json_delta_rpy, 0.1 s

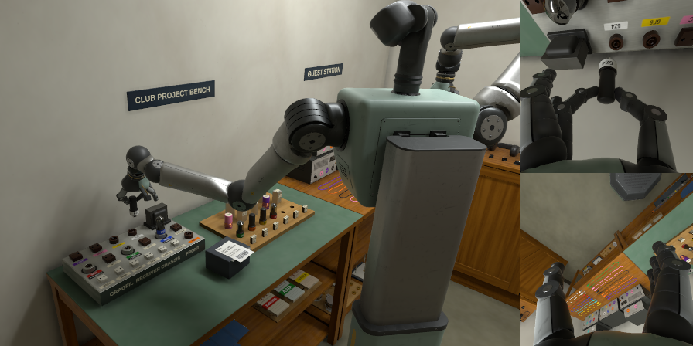R 416 -338 501, 0 0 -100, 0 100 0, 126, tips 0 -75 145, 23 74 147, 0 74 147, -23 74 147. L 460 757 201, 45 22 -86, -50 87 -4, 18, tips 0 19 143, 23 -78 145, 0 -17 145, -23 -78 145. Base. Camera -843 501 845, 91 -14 -38, -14 -99 4

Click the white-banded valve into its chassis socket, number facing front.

{"left": {"position": {"x": -1.0, "y": 3.4, "z": -10.4}, "grip": 0.03}}
